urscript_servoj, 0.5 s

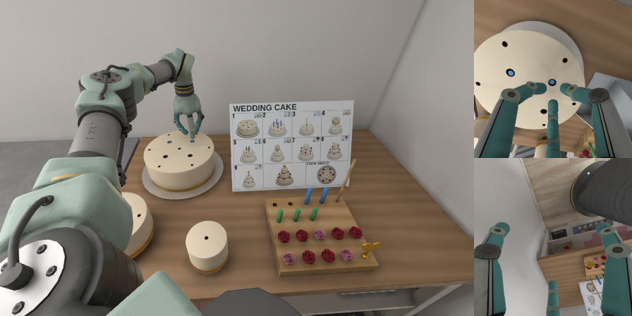R joints -17 130 28 110 -83 99 94, 386 -350 358, 0 0 -100, 0 100 0, 142, tips 0 -82 147, 71 41 147, -71 41 147. L joints 99 63 -109 47 -112 103 -49, 489 642 150, 0 0 -100, 100 0 0, 25, tips 0 22 146, 18 -10 146, -17 -10 146. Torso joints 361. Base. Head 42 40. Camera 89 58 606, 57 51 -64, 67 -74 0
servoj([-0.2955, 2.2682, 0.4961, 1.9260, -1.4426, 1.7317, 1.6321]) # right
rq_move(0) # right
set_thumb([0.000, -0.082, 0.147]) # right
set_index([0.071, 0.041, 0.147]) # right
set_middle([-0.071, 0.041, 0.147]) # right
servoj([1.7345, 1.1060, -1.8970, 0.8218, -1.9528, 1.7931, -0.8580]) # left
rq_move(209) # left
set_thumb([0.000, 0.022, 0.146]) # left
set_index([0.018, -0.010, 0.146]) # left
set_middle([-0.017, -0.010, 0.146]) # left
set_torso([0.361])
set_base([0.000, 0.000, 0.0000])
set_head([0.7319, 0.6966])

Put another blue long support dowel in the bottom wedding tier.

servoj([-0.2972, 2.2675, 0.4961, 1.9268, -1.4431, 1.7296, 1.6336]) # right
servoj([2.0307, 1.1263, -1.9771, 1.1198, -2.0903, 2.0462, -0.7198]) # left
rq_move(195) # left
set_thumb([0.000, 0.025, 0.147]) # left
set_index([0.022, -0.013, 0.146]) # left
set_middle([-0.021, -0.012, 0.146]) # left
set_base([0.000, 0.000, 0.0001])
set_head([0.7291, 0.6975])
